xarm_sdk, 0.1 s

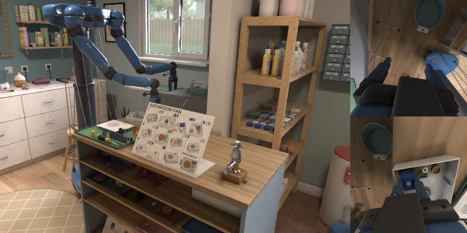R 570 14 64, 0 0 -100, 17 -99 0, 33. L 392 624 121, 0 0 -100, 0 -100 0, 94. Base. Camera 1594 -1594 639, -45 84 -30, 88 47 2
right.set_servo_cartesian([570.0, 13.6, 64.3, 180.0, 0.0, 9.9])
right.set_gripper_position(296)
left.set_servo_cartesian([391.5, 624.2, 121.2, -180.0, 0.0, 0.0])
left.set_gripper_position(850)
base.move(0.0, 0.0, 0.0)

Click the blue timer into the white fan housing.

right.set_servo_cartesian([570.2, 13.7, 47.9, 180.0, -0.1, 9.9])
right.set_gripper_position(1)
left.set_servo_cartesian([391.6, 624.3, 120.9, -180.0, 0.0, 0.0])
base.move(0.1, 0.1, 0.0)
